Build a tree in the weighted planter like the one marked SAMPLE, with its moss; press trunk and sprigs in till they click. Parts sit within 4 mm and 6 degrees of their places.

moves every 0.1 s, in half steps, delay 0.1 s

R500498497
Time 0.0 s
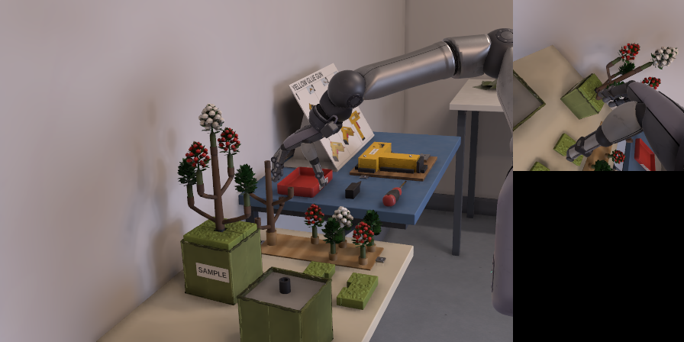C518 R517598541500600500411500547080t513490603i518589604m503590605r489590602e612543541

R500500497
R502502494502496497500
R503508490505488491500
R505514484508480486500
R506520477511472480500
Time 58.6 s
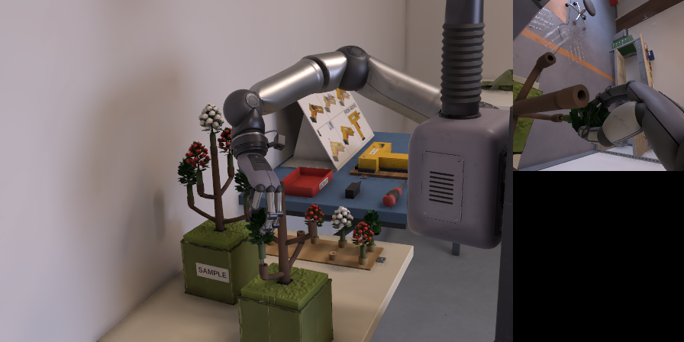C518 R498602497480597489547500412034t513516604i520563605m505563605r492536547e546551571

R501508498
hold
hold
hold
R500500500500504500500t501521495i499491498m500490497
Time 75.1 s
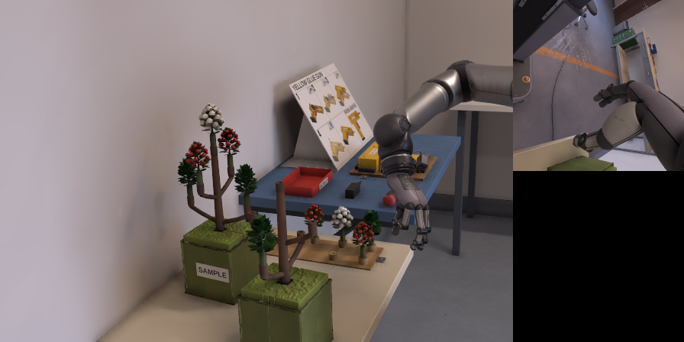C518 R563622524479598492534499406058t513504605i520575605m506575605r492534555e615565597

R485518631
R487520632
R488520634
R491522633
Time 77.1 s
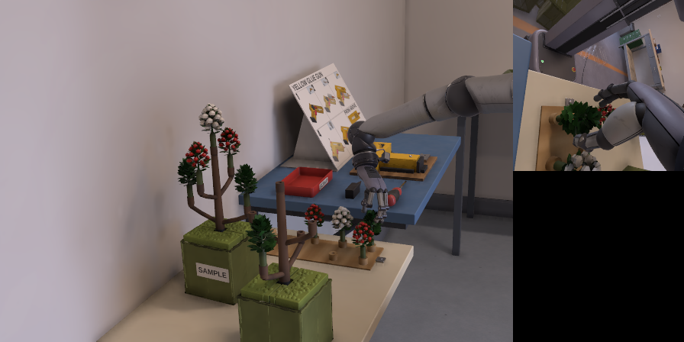C518 R564649613479598492534499406058t513504605i520575605m506575605r492534555e614574595

hold
hold
hold
hold
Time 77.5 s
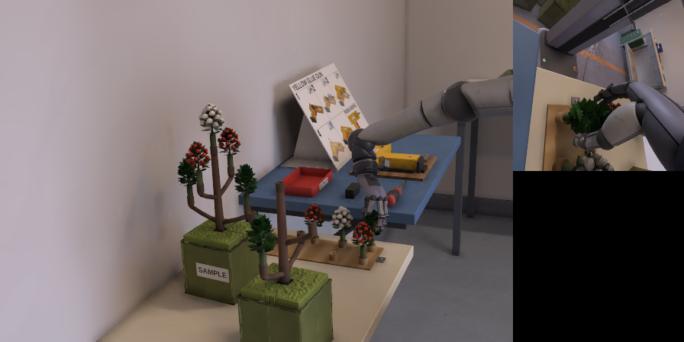C518 R564653613479598492534500406058t513504605i520575605m506575605r492534555e612577594

hold
Rt500504500i500496500m500496500
Rt500505500i500495500m500495500
R501498498m500495500
Rt500505500i500495500m500495500
Rt500504500i500495500m500495500
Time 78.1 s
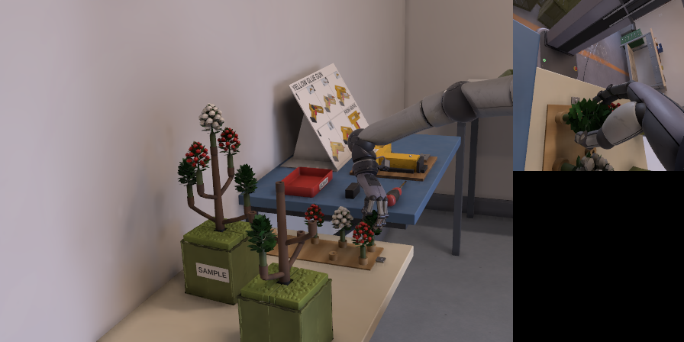C518 R564653613479598492534500406049t513508605i520570605m505570605r492534555e612577594

Rt500504500i500495500m500495500
Rt500499500i499500500m500495500
Rt500501500i500499500m499500500
Rt500510499i499496499m500497499r500500499
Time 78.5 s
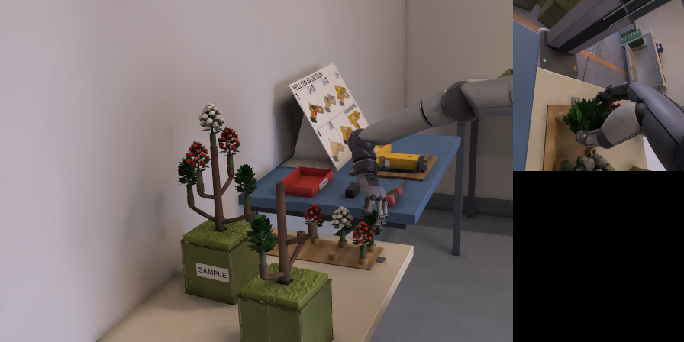C518 R564653613479598492534500406045t513509605i520567605m505565605r492534555e612577594

Rt501520497i499491499m500494498r500500497
Rt502524495i499488498m500490497
hold
Rt502522495i499486498m500488497r500500498
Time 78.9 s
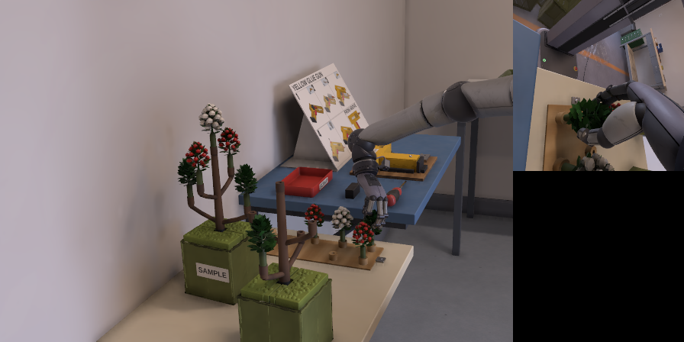C518 R564653613479598492534500406039t513514604i520566605m505565605r492534553e612577594

Rr500500498
Rr500500498
Rr500500498
R500494497
R500474497t502521495m499491498r500500498
R500450497
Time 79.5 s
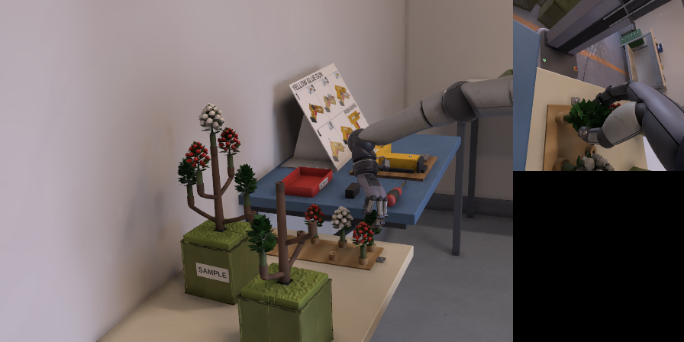C518 R564653613479598492534500406034t513515604i520563605m506562604r492534550e612577594

R497418495e538464517
R492396488r500501499e540456517
R478382473500502500500e540458514
R465378454
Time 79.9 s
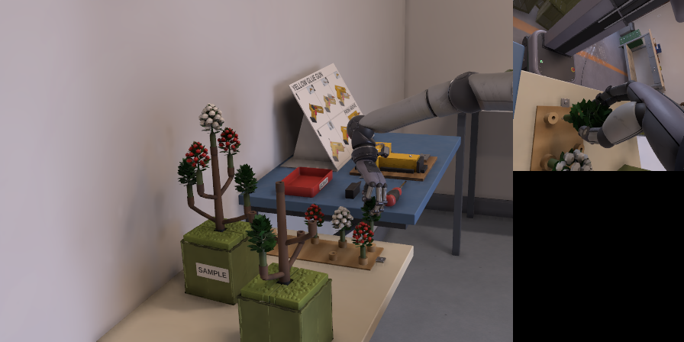C518 R563641612479598492534500406033t513516604i519563605m505561605r492534549e617571597

R451388433500502500500
R441402417500502500500t501519496r500501499
R436420403
R434432394499504502500
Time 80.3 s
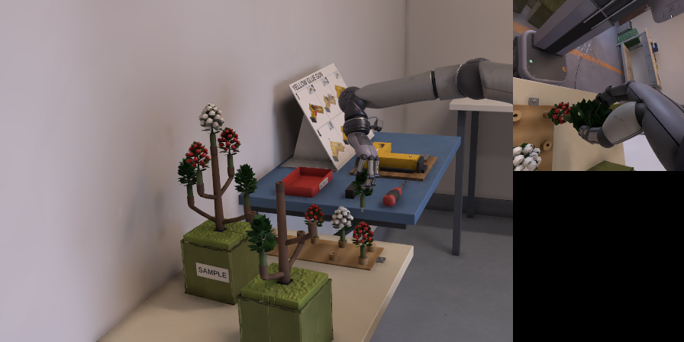C518 R555621601479598493533500406033t513517604i519563605m505561605r492535548e619563598

R434442386
R437448381
R439454377498502499500e456490491
R440456376e449494487
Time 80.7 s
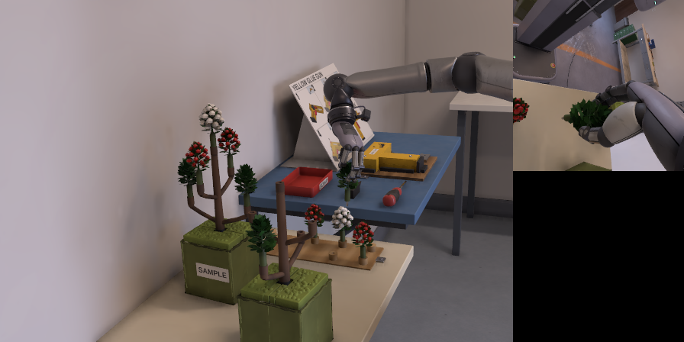C518 R543611582479597493532500405033t512517604i519563605m505561605r492536547e614560597

R440458376498502499500
R439460375500502500500
R439460375499504502500
R438460376
